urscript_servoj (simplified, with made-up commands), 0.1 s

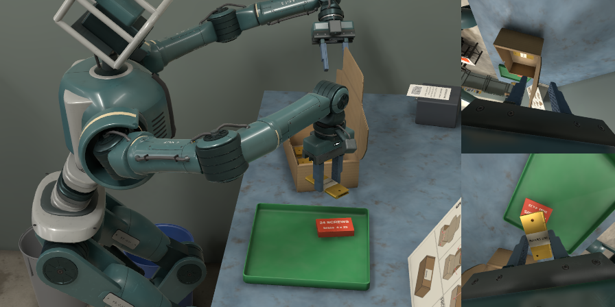R joints 116 45 -108 89 -72 93 -81, 498 -257 117, -1 -1 -100, -85 -53 1, 40. L joints 99 31 -79 42 -52 95 -70, 604 187 194, -2 -71 -70, 100 -1 -2, 44. Torso joints 237. Base. Camera 204 -1674 1040, 5 86 -51, 100 -8 -4
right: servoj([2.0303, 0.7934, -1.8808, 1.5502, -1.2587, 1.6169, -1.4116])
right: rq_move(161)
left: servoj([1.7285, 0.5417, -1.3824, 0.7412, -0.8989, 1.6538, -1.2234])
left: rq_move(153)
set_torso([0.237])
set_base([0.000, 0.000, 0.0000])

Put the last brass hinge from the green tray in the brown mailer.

right: servoj([1.9871, 0.6591, -1.8239, 1.4607, -1.2554, 1.6276, -1.6796])
right: rq_move(184)
left: servoj([1.7279, 0.5424, -1.3819, 0.7410, -0.8982, 1.6541, -1.2244])
set_base([0.000, 0.000, 0.0005])
